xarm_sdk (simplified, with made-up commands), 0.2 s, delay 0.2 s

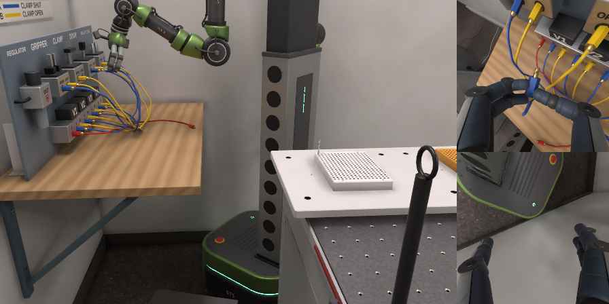R 5 -217 624, 37 16 -92, 78 48 40, 126, tips 0 -75 146, 12 74 147, -12 74 147. L 307 520 1105, -21 46 -86, 88 -31 -37, 3, tips 0 9 126, 12 -13 132, -12 -11 130. Base. Camera -884 1323 1346, 59 -72 -37, -77 -63 -1
right.set_servo_cartesian([5.1, -217.1, 623.8, 156.5, 2.9, 120.3])
right.set_gripper_position(850)
right.move_thumb(0.0, -74.9, 145.6)
right.move_index(11.5, 73.7, 146.7)
right.move_middle(-11.5, 73.7, 146.7)
left.set_servo_cartesian([307.0, 519.5, 1105.3, -156.8, -19.9, 62.5])
left.set_gripper_position(23)
left.move_thumb(0.0, 8.6, 126.4)
left.move_index(11.5, -12.7, 131.7)
left.move_middle(-11.5, -11.1, 130.3)
base.move(0.0, 0.0, 0.0)

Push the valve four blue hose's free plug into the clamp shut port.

right.set_servo_cartesian([5.3, -217.2, 623.8, 156.5, 2.9, 120.3])
right.move_thumb(0.0, -74.8, 145.6)
right.move_index(11.5, 73.6, 146.8)
right.move_middle(-11.5, 73.6, 146.8)
left.set_servo_cartesian([387.7, 493.0, 1079.0, -153.9, -16.7, 46.6])
left.set_gripper_position(0)
left.move_thumb(0.0, -3.3, 118.5)
left.move_index(11.5, 2.3, 122.8)
left.move_middle(-11.5, 0.8, 123.4)
base.move(0.0, 0.1, 0.0)
